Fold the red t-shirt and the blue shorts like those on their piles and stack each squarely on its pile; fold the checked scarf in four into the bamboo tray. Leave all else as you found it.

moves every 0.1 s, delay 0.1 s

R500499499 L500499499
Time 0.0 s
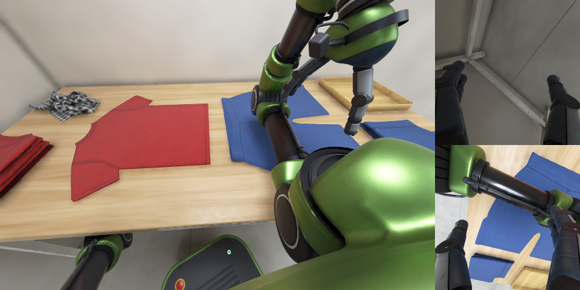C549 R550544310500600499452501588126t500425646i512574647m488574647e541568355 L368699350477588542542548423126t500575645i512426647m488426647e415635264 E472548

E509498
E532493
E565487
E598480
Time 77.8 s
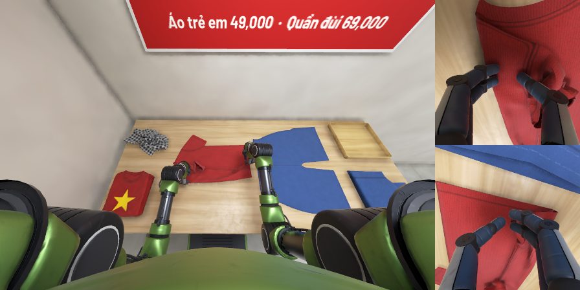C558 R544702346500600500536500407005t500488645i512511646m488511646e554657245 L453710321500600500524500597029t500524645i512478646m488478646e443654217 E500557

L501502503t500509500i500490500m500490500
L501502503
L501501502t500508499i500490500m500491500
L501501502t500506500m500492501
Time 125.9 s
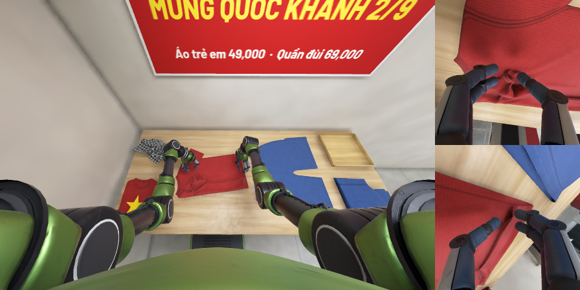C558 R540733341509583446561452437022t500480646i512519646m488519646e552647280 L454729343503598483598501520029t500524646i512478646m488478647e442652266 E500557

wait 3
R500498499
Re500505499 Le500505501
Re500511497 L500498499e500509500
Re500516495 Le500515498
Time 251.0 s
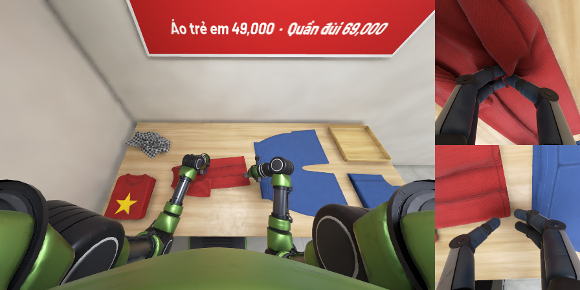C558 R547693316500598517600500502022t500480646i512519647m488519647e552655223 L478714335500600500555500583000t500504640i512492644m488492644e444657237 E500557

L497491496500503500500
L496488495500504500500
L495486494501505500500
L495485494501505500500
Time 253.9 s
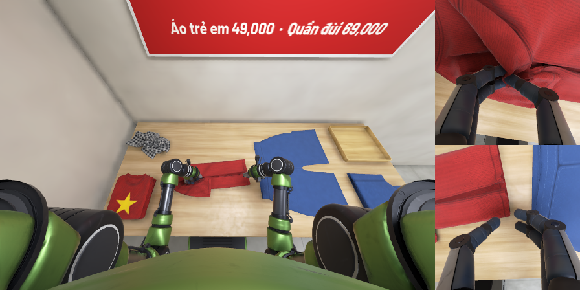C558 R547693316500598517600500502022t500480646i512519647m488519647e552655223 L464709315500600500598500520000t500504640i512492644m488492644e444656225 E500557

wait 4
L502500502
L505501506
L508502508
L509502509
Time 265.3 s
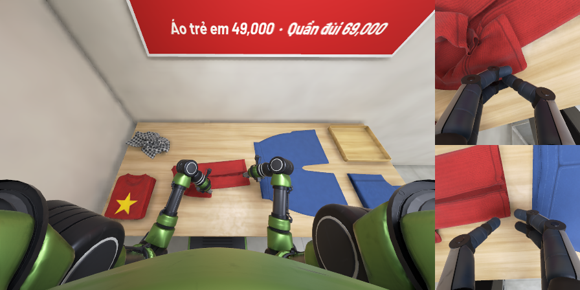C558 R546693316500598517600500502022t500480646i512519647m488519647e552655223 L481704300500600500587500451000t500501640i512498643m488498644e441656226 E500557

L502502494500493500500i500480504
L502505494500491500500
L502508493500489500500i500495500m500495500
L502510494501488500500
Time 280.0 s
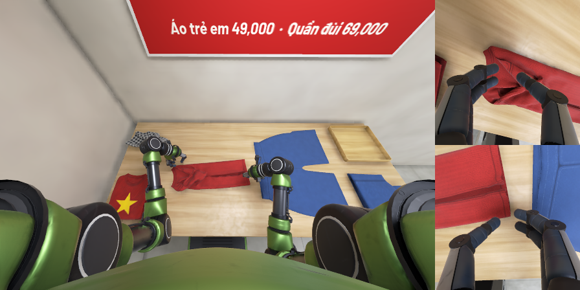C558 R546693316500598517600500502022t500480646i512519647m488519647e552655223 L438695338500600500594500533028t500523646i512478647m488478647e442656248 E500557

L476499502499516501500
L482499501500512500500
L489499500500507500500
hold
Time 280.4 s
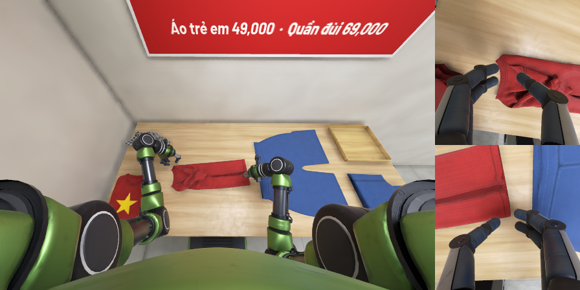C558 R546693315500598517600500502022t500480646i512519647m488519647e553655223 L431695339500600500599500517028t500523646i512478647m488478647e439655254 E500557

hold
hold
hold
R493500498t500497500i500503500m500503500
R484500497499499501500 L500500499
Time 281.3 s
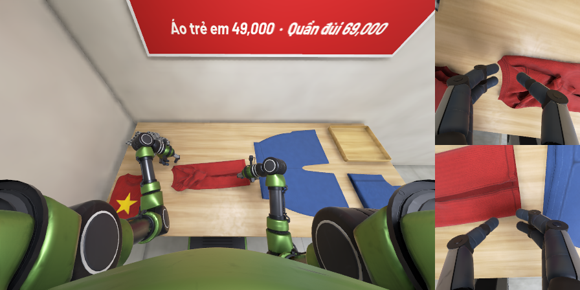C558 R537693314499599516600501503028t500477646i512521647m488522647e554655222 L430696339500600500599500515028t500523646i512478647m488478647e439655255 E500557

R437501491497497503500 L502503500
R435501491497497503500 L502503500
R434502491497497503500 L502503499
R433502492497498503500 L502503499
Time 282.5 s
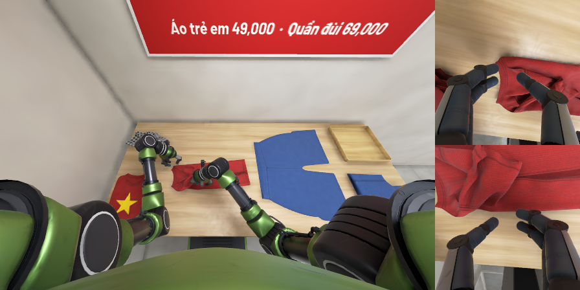C558 R476696307493600505599507510028t500477646i512522647m488522647e554657241 L432699339499600500599501515028t500523646i512478647m488478647e440655255 E500557

R435513493497497502500 L503504500
R436515494497498502500 L503504499
R440515495497498502500 L503504499
R447514495 L502504499
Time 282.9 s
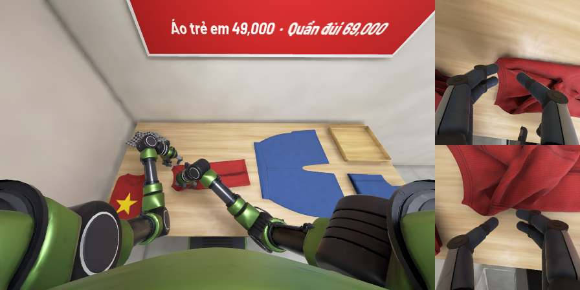C558 R455701304491600501599508513028t500477646i512522647m488522647e544655249 L432701339499600500599501515028t500523646i512478647m488478647e440655254 E500557

R458511496498499502500 L502503499
R469508497499499502500 L502502499
R481504498
hold
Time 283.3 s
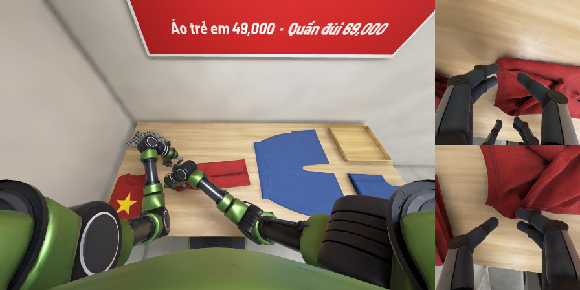C558 R442705303490600499598510514028t500477646i512522647m488522647e535653255 L433702339499600500599501515028t500523646i512478647m488478647e440655254 E500557

hold
hold
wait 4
L502499499
R502500499
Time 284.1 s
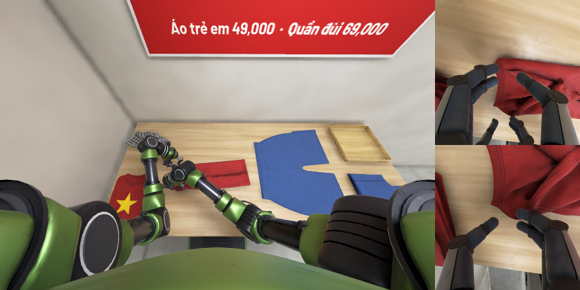C558 R440705303490599499598510514028t500477646i512522647m488522647e533653255 L433702339499600500599501515028t500523646i512478647m488478647e440655254 E500557

hold
hold
R501499499
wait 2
R503500500500500499500t500496500i500504500m500504500 L501501499
R506501501500500498500 L502503498
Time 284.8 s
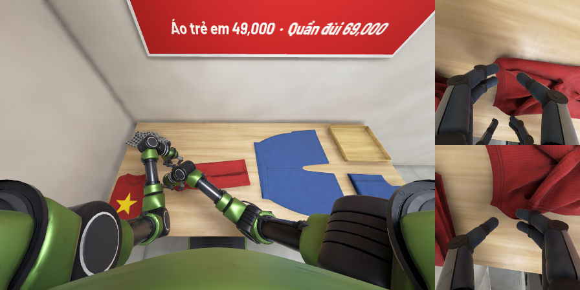C558 R440705303490599499598510514028t500477646i512522647m488522647e533653255 L433702339499600500599501515028t500523646i512478647m488478647e440655254 E500557

R509502503500500496500i500504500 L502506497
R510504503501500495500 L503510497
R509507503501499494500 L503514497
R506511501501499495500 L502518498500500499500
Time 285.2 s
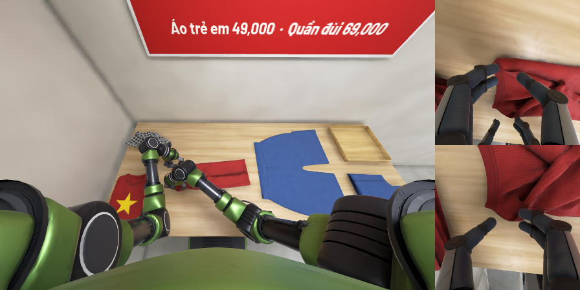C558 R443706304494600499599506515036t500473646i512526647m488526647e533652256 L434704339499600500599501515028t500523646i512478647m488478647e440655253 E500557

R503513501501500495500 L501519498
R501514500 L501519499
R501512499500500497500 L501516499
R501510499 L501512499
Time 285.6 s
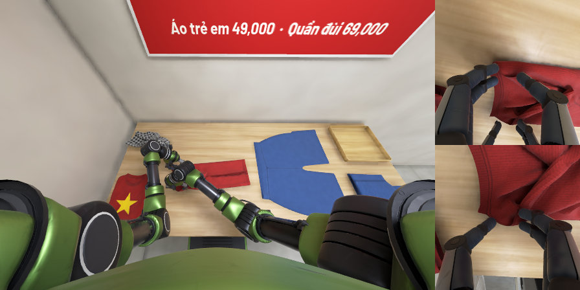C558 R444710305499600500599501515036t500473646i512526647m488526647e532652256 L434711338500600500599500515028t500523646i512478647m488478647e441655253 E500557

R501507499 L501507499
hold
hold
hold
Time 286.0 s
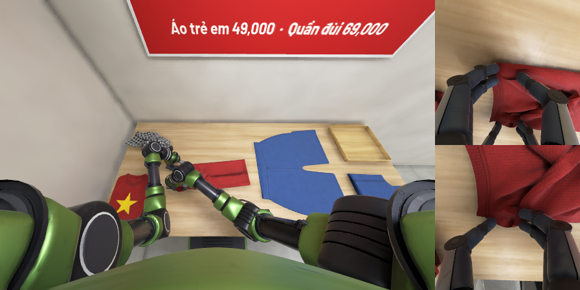C558 R444713305500600500599500515036t500473646i512526647m488526647e531652257 L434713338500600500599500515028t500523646i512478647m488478647e441655253 E500557

hold
R501500499t500505499i500496499m500496499 L501500499t500496499i500504499m500503499
R501501499t500515495i500489497m500488497 L501501499t500488496i500510497m500509497
R501502499t500524491i500482494m500481494 L501502499t500481492i500516494m500515495
R501503499t500522491i500483494m500482494 L501503499t500482493i500515495m500514496
R501504499t500490503i500506502m500507502 L501503499t500492497i500507498m500507498
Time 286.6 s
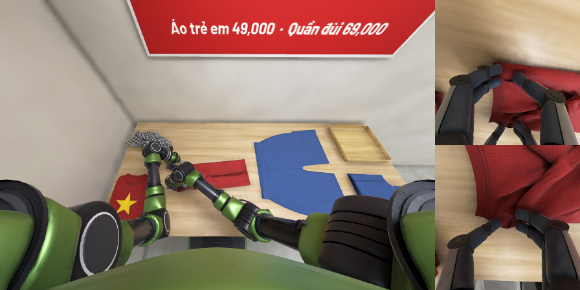C558 R444713305500600500599500515014t500486642i512517644m488516645e531652257 L434714338500600500599500515011t500513642i512486645m488485644e441655253 E500557

R501499499 L501498499t500500502i500502501m500502501
Rt500482507i500513505 Lt500501502i500501501m500501501
hold
R501498499 Lt500498500i500503500m500503500
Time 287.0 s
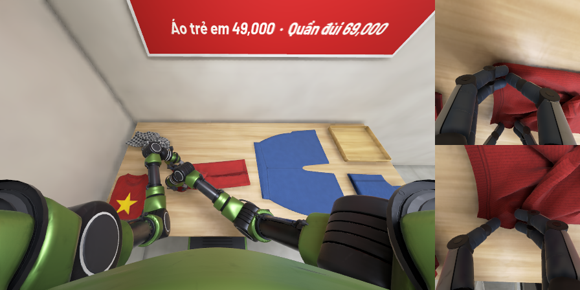C558 R444714305500600500599500515025t500478644i512521646m488521646e531652257 L434714338500600500599500515000t500506641i512493643m488492643e441655253 E500557

Lt500497500m500503500
Rt500496500i500504500m500503500 Lt500498500
Lt500503502i500498501m500498501
Rm500503500 Lt500509503i500492502m500493502
Lt500518504i500484503m500485503
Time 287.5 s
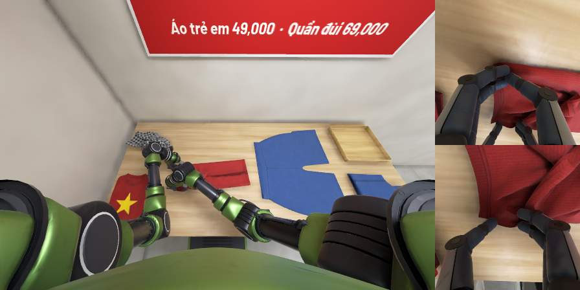C558 R444713305500600500599500515033t500474645i512525647m488524646e531652257 L434714338500600500599500515000t500505641i512494644m488494644e441655253 E500557

Lm500486502
hold
R501500499 L501498499
Lm500498500
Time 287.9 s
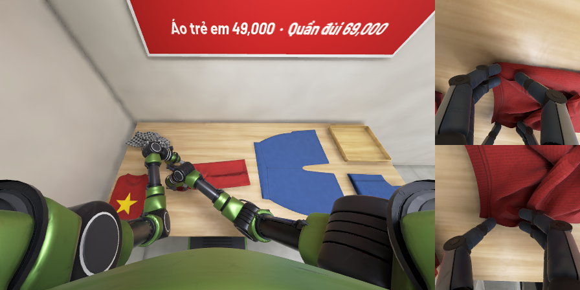C558 R444713305500600500599500515036t500473645i512526647m488526646e531652257 L434714338500600500599500515024t500521645i512480646m488480646e441655253 E500557

hold
Li500499500
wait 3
R501501500 L500501500
R501502500 L500502500
R501503500 L500503500
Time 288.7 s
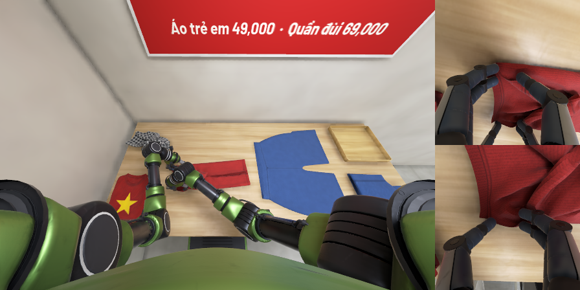C558 R444714305500600500599500515036t500473645i512526647m488526646e531652257 L434714338500600500599500515027t500523645i512478647m488478647e441655253 E500557

R500503499 L501503499
L501502499
R501501499
hold
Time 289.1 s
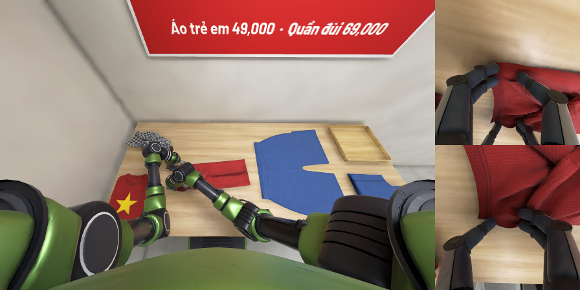C558 R444715305500600500599500515036t500473645i512526646m488526646e531652257 L434715338501600500599500515027t500523645i512478647m488478647e440655253 E500557

hold
R501500499
L501501499500500501500t500501501
R501501499
R501503499
R501504499 L501502499
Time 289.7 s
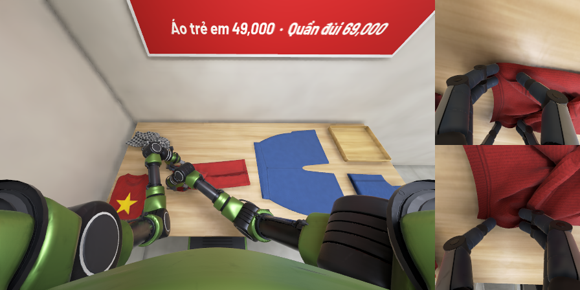C558 R444715305500600500599500515036t500473645i512526646m488526646e531652257 L434715339500600500599500515027t500523646i512478647m488478647e440655253 E500557

R501504499
Lt500502500
Lt500499500i500501500
R500502499t500512497i500492499m500492499 Lt500493498i500505499m500505499
Rt500523491i500483495m500483495 L500502499t500487496i500510497m500510497
Rt500529487i500477492m500477492 Lt500482493i500514495m500514495
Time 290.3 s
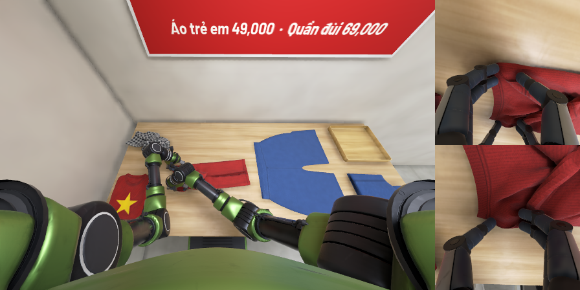C558 R444716305501600500599499515034t500474645i512525646m488525646e530652258 L434715339500600500599500515025t500521645i512479647m488479646e440655253 E500557

R500502499t500519492i500483495m500483495 L500502499t500487496i500510497m500510497
Rt500505500i500493499m500493499 Lt500496499i500505499m500504499
R501500499t500496505i500500502m500500502 L501501499t500503502i500500501m500499502
R501501499t500494505i500502502m500502502 L501502499t500505503m500497502
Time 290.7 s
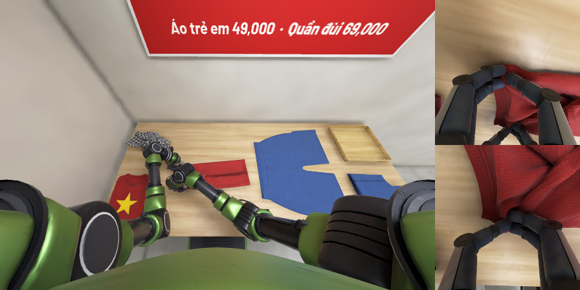C558 R444716304500600500599500515000t500496637i512509642m488508642e531652257 L434715338500600500599500515000t500507640i512489644m488490643e441655253 E500557

R501503499t500494504i500502502m500503502 Lt500505503i500498501m500497502
Rt500494504i500503503m500503503 Lt500505503i500498502m500497502
R501503500t500495503i500504503m500504503 L501503499t500505503i500497502m500496502
Rm500504503 Lt500505503
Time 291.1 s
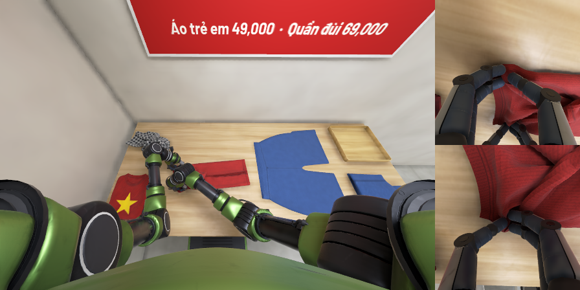C558 R443716305500600500599500515001t500491642i512509644m488509643e530652258 L434716339500600500599500515003t500509642i512488645m488489644e440655253 E500557

Rt500496502 L501503499
R502503499t500494502i500506502m500506503 Lt500506502i500497501m500496501
Rt500491502i500509502m500510503 Lt500508502i500495501m500495501
Rt500489502i500511502m500512503 L501502499t500510503i500494502m500494502
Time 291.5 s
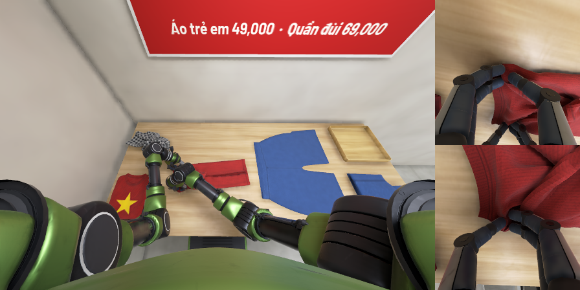C558 R443716305500600500599500515005t500488643i512511645m488509644e530652258 L434715339500600500599500515005t500510643i512488645m488488645e440655254 E500557

R502503499t500490502i500510502m500513503 Lt500510503m500494502
R502503499t500491502i500510502m500513503 Lt500510503i500494501m500494502
R502503499t500492502i500509502m500512503 Lt500510503i500494501m500494502
R502503499i500509502m500512503 Lt500511504m500494502
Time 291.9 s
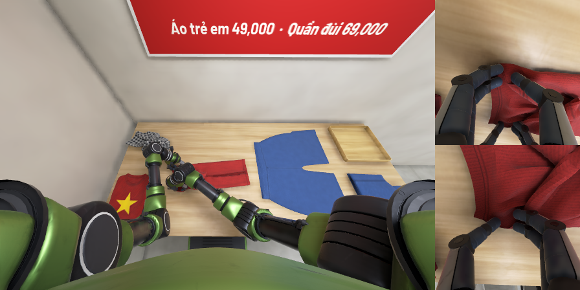C558 R443716305500600500599500515020t500480645i512518646m488516645e530652258 L434715339500600500599500515012t500514643i512484646m488485646e440655254 E500557

R502503499t500498501i500503501m500505502 Lt500506502i500498501m500497501
Rt500508498i500495499m500496500 Lt500496499i500506499m500504499
R502503499t500517493i500487496m500488496 L501502498t500488495i500513496m500511496
R502502499t500524489i500481493m500482494 Lt500483492i500517494m500515494
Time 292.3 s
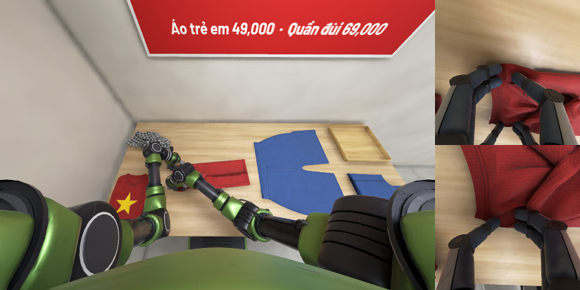C558 R444716305500600500599500515019t500482645i512518646m488517645e530652258 L434715339500600500599500515012t500514643i512484646m488485646e440655254 E500557

Rt500522489i500481493m500482493 Lt500481491i500517493m500516494
R500501499t500514493 L500501499m500512495
Rt500505499i500494499m500493499 Lt500490496i500509497m500509497
R501502499t500500502i500499501m500497500 L501501499t500493497i500507498m500507498
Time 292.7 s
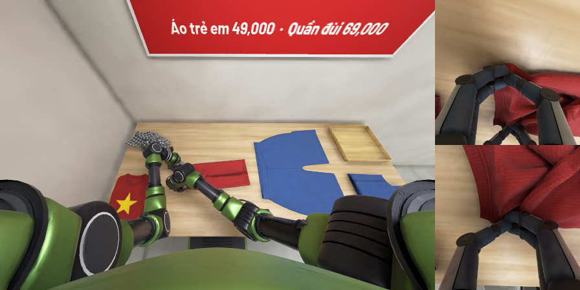C558 R444716305500600500599500515000t500498637i512504641m488506642e531652257 L434716338500600500599500515000t500505640i512492643m488493643e441655253 E500557

R501502499t500497504i500502502m500500502 L501502499t500495499i500505499m500504499
R501503499t500496504i500502502m500501502 Lt500498500i500502500m500502500
Rt500495503i500503502m500503502 Lt500501502i500500501m500500501
R501503499t500495503i500503502m500503502 Lt500502502i500499501m500499501
Lt500501501i500501500
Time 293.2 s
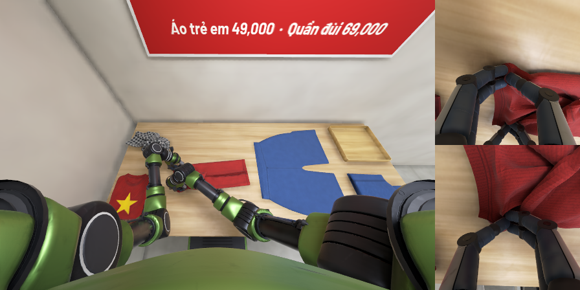C558 R443716305500600500599500515000t500495642i512506644m488505643e530652258 L434716339500600500599500515000t500506641i512492644m488493644e440655253 E500557

Rt500495502i500504502m500504503 Lt500498500i500503500m500502500
R501503499t500494503i500505503m500506504 Lt500496499i500505499m500504499
Rt500500501i500501501m500502502 Lt500488495i500511496m500510496
R501503499t500506498i500496499m500498500 Lt500484492i500514494m500514494
R502503499t500509496i500494498m500495499 Lt500486492i500513494m500512494
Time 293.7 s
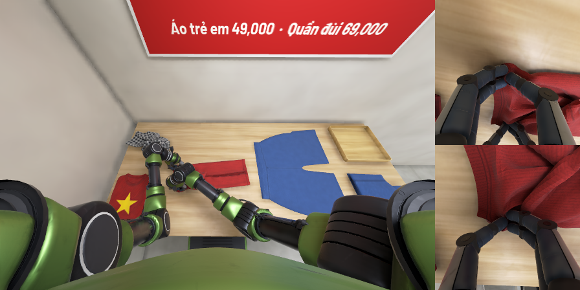C558 R443716305500600500599500515000t500492643i512507645m488506644e530652258 L434715339500600500599500515000t500506642i512492645m488493645e440655254 E500557

Rt500511495i500492497m500493498 Lt500483490i500516493m500515493
R501502499t500518489i500485493m500486494 Lt500479487i500519491m500518491
Rt500522486i500482491m500483492 L500502499t500478486i500520490m500519490
Rt500521486i500483491m500483491
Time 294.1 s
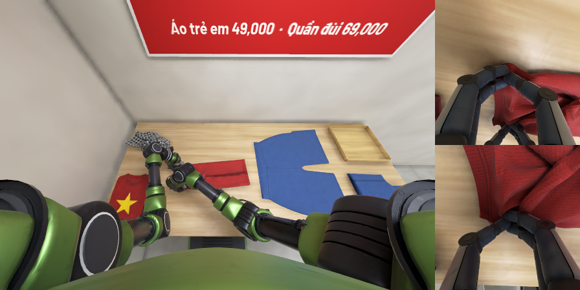C558 R444716305500600500599500515000t500497642i512503644m488503643e530652258 L434715339500600500599500515000t500505642i512493645m488494644e440655253 E500557

R500502499i500484491
hold
hold
R501502499
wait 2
R502500499500500501500 L502500499
R504496500500500502500 L504496499500500501500
R507491500500501504500 L507491500500500503500
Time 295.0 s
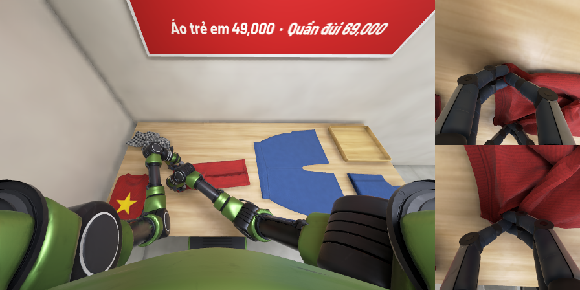C558 R444716305500600500599500515000t500498641i512501643m488502643e530652257 L434715339500600500599500515000t500505642i512493645m488495644e440655253 E500557

R510486500500501505500 L510486500500500504500
R512482500500500506500 L512482501499500505500
R513481501500500506500 L512480500499500505500
R511484500499500505500 L511483501499500505500
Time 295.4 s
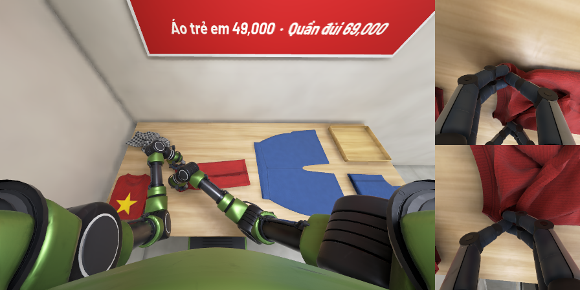C558 R447712305494600499599506515000t500499641i512501643m488502643e535653255 L437711339496600499599505515000t500505642i512493644m488495644e441656252 E500557

R508487501500500504500 L508486501
R505492500500500503500
hold
L501498499
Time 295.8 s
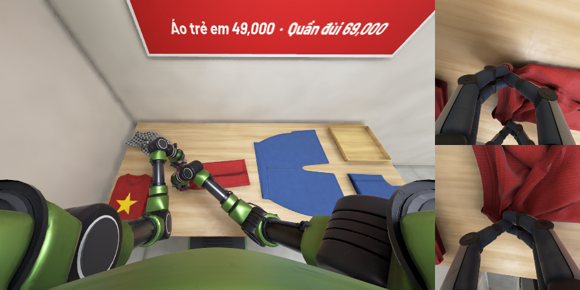C558 R449708305490599499598510515000t500499641i512501643m488502643e538654253 L439707339492600499599508515000t500505642i512493644m488495644e442655252 E500557

hold
hold
hold
hold
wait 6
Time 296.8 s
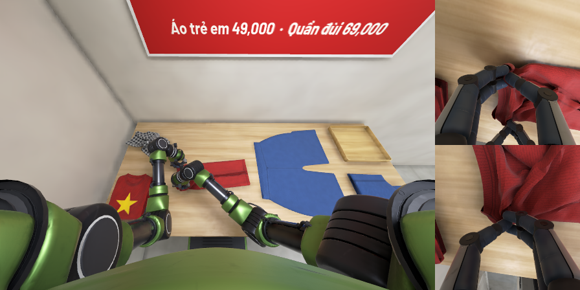C558 R449708305489599499598511515000t500499641i512501643m488502643e538654253 L439707339492600499599508515000t500505642i512493644m488495644e442655253 E500557

hold
hold
hold
hold
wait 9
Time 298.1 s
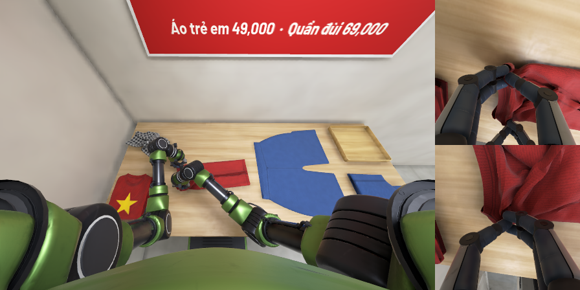C558 R449708305489599499598511515000t500499641i512501643m488502643e538654253 L439707339492600499599508515000t500505642i512494644m488495644e442655253 E500557

hold
hold
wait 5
L501499499500500501500
hold
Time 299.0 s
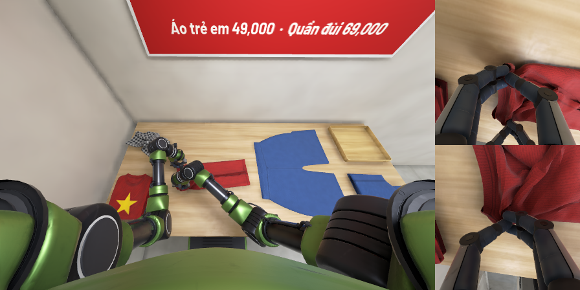C558 R449708305489599499598511515000t500499641i512501643m488502643e538654253 L439707339492600499599508515000t500505641i512494644m488495644e442655253 E500557

hold
hold
hold
R504496499500500501500 L503497500500500501500
R508493499499500502500 L507493500500500503500
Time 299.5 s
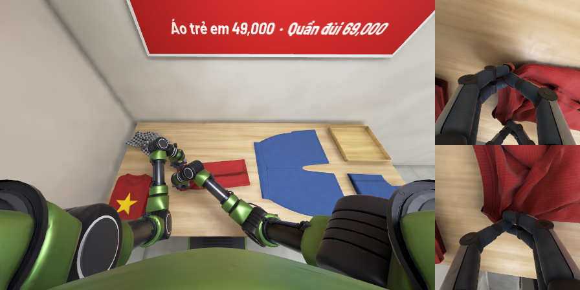C558 R449708305489599499598511515000t500499641i512501643m488502643e538654253 L439707339491600498599509515000t500505641i512494644m488495644e442655253 E500557

R514488500499500504500 L513488501500500505500
R519484500499500506500 L518483502499500507500
R524479501499500508500 L523479503499500509500
R528477501498500510500 L527477504499500511500
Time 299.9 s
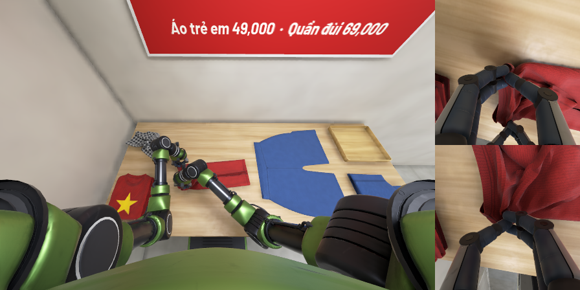C558 R452705306486599498598514514000t500499641i512501643m488502643e541655252 L442704340487599498598513515000t500505641i512494644m488495644e443655253 E500557

R531476501498500510500 L530476504499500512500
R532476501498500511500 L532476504499500512500
R533477501498500510500 L533476505498500511500
R533477501499500510500 L533477504498500510500
